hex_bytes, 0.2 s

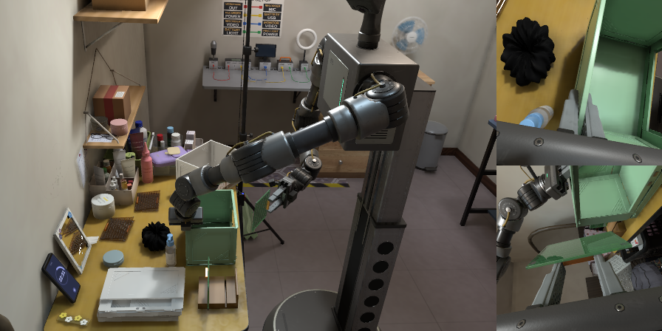R 131 916 1339, -58 6 -81, -4 99 11, 41. L -166 962 1245, -5 86 50, 100 0 10, 5. Base. Camera 1091, 3 49 87, 100 -5 0

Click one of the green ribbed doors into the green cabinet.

8058C886486B88E8BBB7B800800800800800800FF4800800800
